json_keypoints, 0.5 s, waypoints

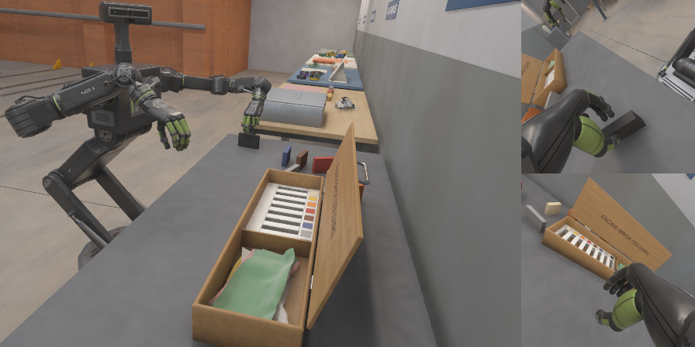R 484 -385 1010, 16 0 -99, 99 0 16, 37, tips 15 21 124, 21 73 126, 4 73 125, -13 73 121, -28 75 110. L 472 274 883, 1 -1 -100, 3 100 -1, 31, tips 15 -24 124, 24 -69 125, 6 -71 125, -10 -40 65, -21 -39 59. Base. Camera 1009 -1238 1357, -27 88 -39, 94 32 7
{"right": {"points": [464.4, -384.6, 1128.0, 456.0, -384.7, 1005.0, 512.3, -385.0, 1014.3], "thumb": [14.7, 20.8, 124.5], "index": [20.9, 73.0, 125.7], "middle": [4.4, 72.7, 125.2], "ring": [-12.5, 73.3, 121.5], "little": [-27.8, 75.3, 109.5]}, "left": {"points": [469.9, 275.6, 1003.0, 472.4, 299.9, 882.7, 470.9, 248.9, 883.2], "thumb": [15.1, -24.0, 124.1], "index": [23.8, -69.1, 125.4], "middle": [6.3, -70.9, 125.1], "ring": [-9.8, -39.9, 65.5], "little": [-21.4, -39.0, 59.4]}, "base": [0.0, 0.0, 0.000]}

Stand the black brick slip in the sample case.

{"right": {"points": [464.4, -384.5, 1128.0, 456.0, -384.7, 1005.0, 512.2, -384.9, 1014.3], "thumb": [14.9, 20.9, 124.5], "index": [20.8, 73.1, 125.6], "middle": [4.4, 72.7, 125.1], "little": [-27.0, 74.8, 109.5]}, "left": {"points": [469.9, 274.8, 984.2, 473.0, 300.7, 864.2, 471.0, 248.5, 864.3], "thumb": [15.2, -22.5, 124.0], "index": [23.9, -70.6, 125.4], "middle": [6.2, -70.6, 125.1], "ring": [-9.8, -39.9, 66.5], "little": [-21.0, -39.2, 59.1]}, "base": [-0.1, 0.1, 0.000]}
